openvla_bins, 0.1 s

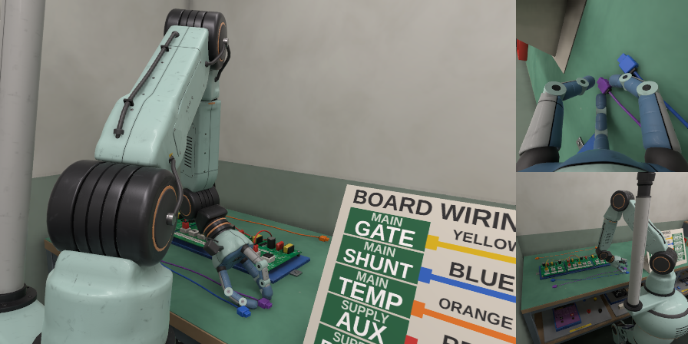R 6 248 734, 57 72 -40, -48 68 56, 26, tips 0 -21 147, 19 10 146, -19 9 147. Base. Camera 401, 1 -98 -19

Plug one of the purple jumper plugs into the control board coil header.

128 128 128 128 128 128 23 128 130 126 126 127 126 131 126 125 128 128 128
